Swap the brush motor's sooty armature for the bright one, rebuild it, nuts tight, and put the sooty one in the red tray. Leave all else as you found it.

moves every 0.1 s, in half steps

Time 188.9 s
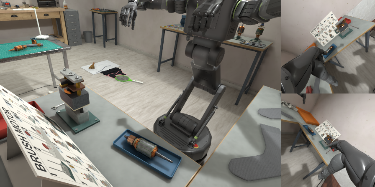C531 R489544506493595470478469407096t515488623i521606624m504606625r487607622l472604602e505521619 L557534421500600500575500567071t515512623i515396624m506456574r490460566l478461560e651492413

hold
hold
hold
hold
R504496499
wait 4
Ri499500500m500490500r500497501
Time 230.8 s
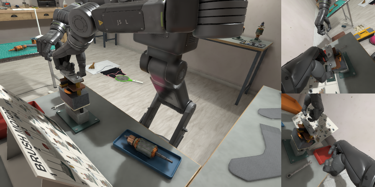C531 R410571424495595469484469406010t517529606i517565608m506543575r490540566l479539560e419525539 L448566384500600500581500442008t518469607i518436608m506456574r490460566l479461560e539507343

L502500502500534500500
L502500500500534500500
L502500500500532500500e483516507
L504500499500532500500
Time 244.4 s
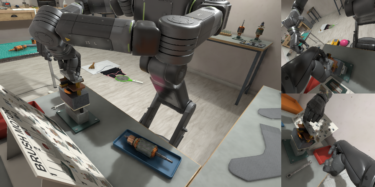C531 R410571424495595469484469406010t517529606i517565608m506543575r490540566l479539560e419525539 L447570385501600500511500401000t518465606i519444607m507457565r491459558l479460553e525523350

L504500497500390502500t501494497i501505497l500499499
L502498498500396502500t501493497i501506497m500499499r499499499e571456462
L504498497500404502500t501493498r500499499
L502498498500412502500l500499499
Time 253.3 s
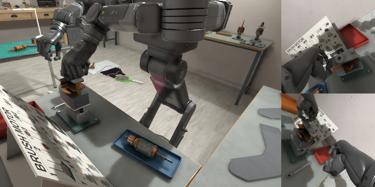C531 R410571424495595469484469406010t517529606i517565608m506543575r490540566l479539560e419525539 L449570384499600501554500584000t517464606i520444607m507455562r490458556l478458551e524511350

L504500499498384498500e414492568
Re500500500 L504500501497386496500e419460576
L504498499497384496500e427470576
L504500499500384498500
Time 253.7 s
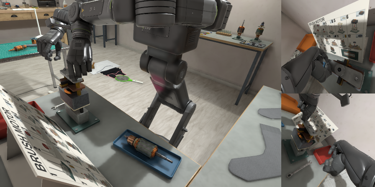C531 R410571424495595469484469406010t517529606i517565608m506543575r490540566l479539560e419525539 L449570384499600500481500598000t517464606i520444607m507455562r490458556l478458551e509507363

L504500501500386498500e449522559
Re500500502 L504500501502384498500t503493497i500506497r500499500e455502560
L504498501499408496500e464486554
L504498501500448498500
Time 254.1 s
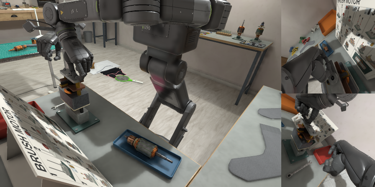C531 R410571424495595469484469406010t517529606i517565608m506543575r490540566l479539560e419525539 L449570385500600499424500565000t518464606i519444607m507455562r490457556l478458551e501508373

hold
L504500499
hold
Lt501495498i501504498
L504496499t500498499i500502499
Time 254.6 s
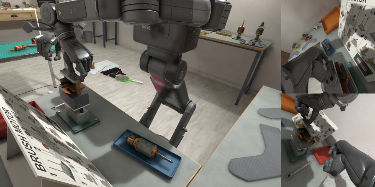C531 R410571424495595469484469406010t517529606i517565608m506543575r490540566l479539560e419525539 L449570385500600499422500562000t519464606i519444607m507455562r490457556l478458551e500508374

L504494499t500501500i500499500
Lt500501500i500499500
L502496500502508500500t500502500i500498500
L504496497500542500500t500503501i500498500e508498487
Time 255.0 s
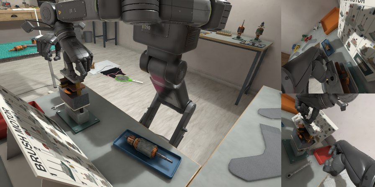C531 R410571424495595469484469406010t517529606i517565608m506543575r490540566l479539560e419525539 L449570384500600500424500565003t518467606i519442607m507455562r490457556l478458551e501507374

L504498497500582500500t500504500i499496500e523500466
L504496497500606500500t500502500i499496500m500501502r500501502l500501501
L502496498500612500500m500501506l500501503
L501498496500614500500i500498500r500502506l500501503e547466452
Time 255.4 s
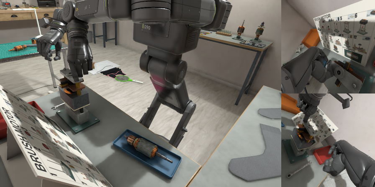C531 R410571424495595469484469406010t517529606i517565608m506543575r490540566l479539560e419525539 L449569384500600500483500599007t518469606i518438607m507456566r490458558l478459553e507505366

L502500498500612500500t499500500m500500506r500501504l501501505
L502498498500614500500m499500506
L502496498500612500500m499500505r500500502l500500503
L500496498500612500500r500500502l500500502
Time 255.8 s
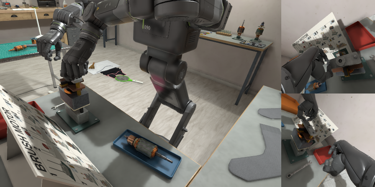C531 R410571424495595469484469406010t517529606i517565608m506543575r490540566l479539560e419525539 L449569383500600500556500583008t517469606i518437607m506457573r490459562l478460557e519501355

L500498500502612500500m500500502r500500502
L500500500502612500500r500500502l500500501e581504451
L500498500502610502500r500500502l500500501
L500498500500600502500
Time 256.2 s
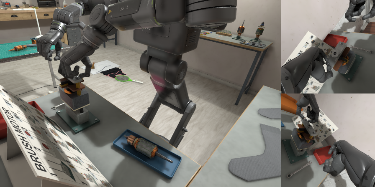C531 R410571424495595469484469406010t517529606i517565608m506543575r490540566l479539560e419525539 L448569384500600500598500522008t517469606i518437607m506457574r490459565l478460559e534501346

L500498500502588502500r500501501
L498500500502582500500
L498498498502576502500l501501501
L498498500500574502500
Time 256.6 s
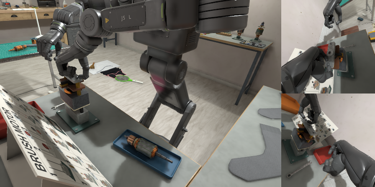C531 R410571424495595469484469406010t517529606i517565608m506543575r490540566l479539560e419525539 L448569384501600500597499474008t517469606i518437607m506457574r490460566l478461559e539504343

L500496500500576502500e493566497
L500498502500584500500e479604505
L502500502500592500500e464600516
L504502501500602500500
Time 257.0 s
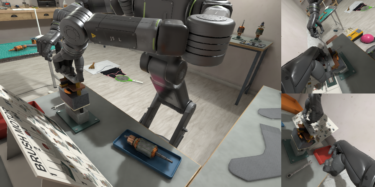C531 R410571424495595470484469406010t517529606i517565608m506543575r490540566l479539560e419525539 L447570384501600500563500422008t517469606i518437607m506457574r490460566l479461560e536520344

L505496503500610502500
L503496506500614502500
L505498505500612500500e407490563
L505500503498580500500
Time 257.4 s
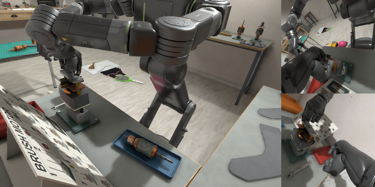C531 R410571424495595470484469406010t517529606i517565608m506543575r490540566l479539560e419525539 L447569385500600501494501400008t517469606i518437607m506457574r490460566l479461560e520524353

L504502499498538500500
L506504497
hold
hold
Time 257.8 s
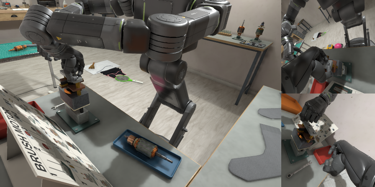C531 R410571424495595470484469406010t517529606i517565608m506543575r490540566l479539560e419525539 L448570385500600501485501401008t517469606i518437607m506457574r490460566l479461560e516523356

hold
Li499500501
hold
Lt500498500i500501501
Lt500495500i500505500
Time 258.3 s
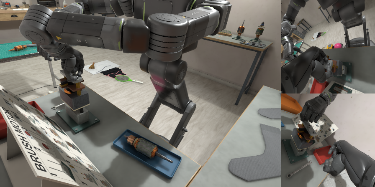C531 R410571424495595469484469406010t517529606i517565608m506543575r490540566l479539560e419525539 L448570385500600500485500401007t517469606i518437608m506457574r490460566l479461560e516523356

hold
Li500505500
Lt500503500i500505500
Lt500503500
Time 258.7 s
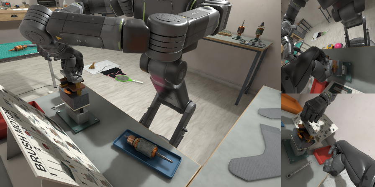C531 R410571424495595470484469406010t517529606i517565608m506543575r490540566l479539560e419525539 L448570385500600500485500401002t517467607i519443608m506457574r490460566l479461560e516523356

Lt500502500i500500501
Lt500497499i500501499m500500499l500500499
Lt501495498i501503498m500500497r500500497l500500497
Lt501494498l501500497
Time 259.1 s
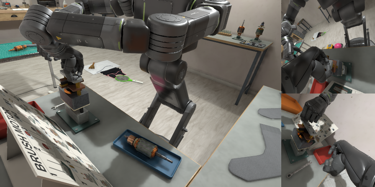C531 R410571424495595469484469406010t517529606i517565608m506543575r490540566l479539560e419525539 L448570385500600500485500401001t517466606i519444607m506457573r490460565l479461559e516523356

Li501504498m500500497r500500497
Li500504499m500500497r500500497l501499497
L504498499500498500500m500500497r500500497
L502498498500466500500m500500497r500500497e527500479
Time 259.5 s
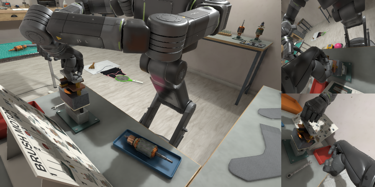C531 R410571424495595469484469406010t517529606i517565608m506543575r490540566l479539560e419525539 L448570385500600500487500401000t518466606i519445607m506457569r491460561l479460555e516523356

L502500498500426500500m500500497r500500497l500500498
L503500495500396500500e590494439
L503500495500388502500m500500497r500499498l500500498
L503500495500392502500
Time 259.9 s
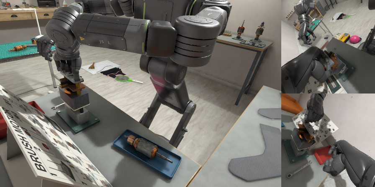C531 R411571424495595470484469406010t517529606i517565608m506543575r490540566l479539560e419525539 L448570384501600500544499410000t518466606i519445607m506457566r491460558l479460553e530522347

L502500498500400502500e560458470
L502500498500408502500m500499498r499499499l500499499
L504500497500414502500e525438490
L504500499500420500500e514460496
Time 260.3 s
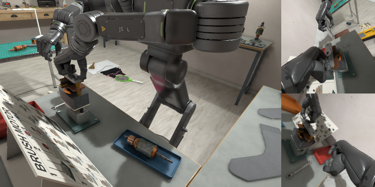C531 R410571424495595470484469406010t517529606i517565608m506543575r490540566l479539560e419525539 L448570384500600500591500460000t518466606i519445607m506456563r490459557l479459552e540512342

L506500499500420500500t500496498m500499499r500499499l500499499e504488499
L506500497500416500500
L504500497500412500500
L504500499500404500500r500499499
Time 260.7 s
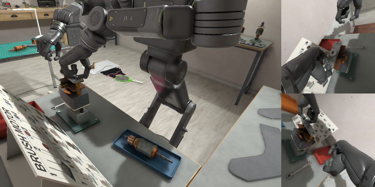C531 R410571424495595469484469406010t517529606i517565608m506543575r490540566l479539560e419525539 L448570383500600500600500507001t517465606i519445607m506455562r490458556l478458551e539510343

L506500499500394500500e436498530
L506500499498388500500
L506500499498384498500
L506500501500384498500e408508559
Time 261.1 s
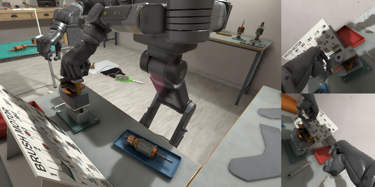C531 R410571424495595470484469406010t517529606i517565608m506543575r490540566l479539560e419525539 L449570383499600501563500578001t517465606i519445607m506455562r490457556l478458551e526511349

L506500501500386498500
L506500501500386498500e416480570
L507500503499386496500e421452579
L505498503499386496500
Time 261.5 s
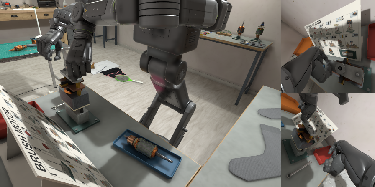C531 R410571424495595469484469406010t517529606i517565608m506543575r490540566l479539560e419525539 L449570384499600500492500600000t517465606i519445607m506455562r490457556l478458551e511507361

L505498503500386498500
L505500503500386498500e451520558
Re500494502 L505500503500390498500e458496557
L503498504500424498500
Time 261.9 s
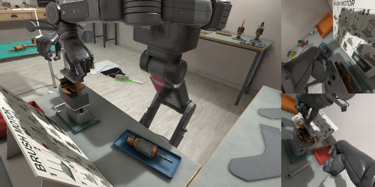C531 R410571424495595470484469406010t517529606i517565608m506543575r490540566l479539560e419525539 L449570384500600499427501568001t517465606i519445607m506455562r490457556l478458551e502508372

L502498502500464500500
hold
hold
hold
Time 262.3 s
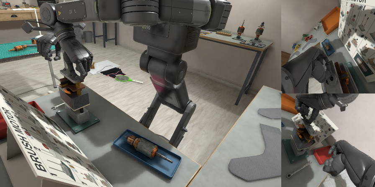C531 R410571424495595469484469406010t517529606i517565608m506543575r490540566l479539560e419525539 L449570384500600499422501562001t517465606i519445607m506455562r490457556l478458551e500508374

L502492500e497488507
L502484500e499480506
L502478500e499478506
L504480501e501482504
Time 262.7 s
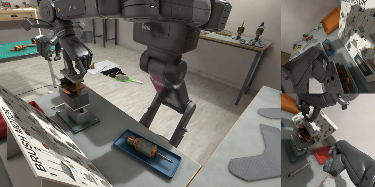C531 R410571424495595470484469406010t517529606i517565608m506543575r490540566l479539560e419525539 L449567384500600499422501563001t517465606i519445608m506455562r490457556l478458551e500505375

L504486501e502490502
hold
hold
hold
L516490499500514500500
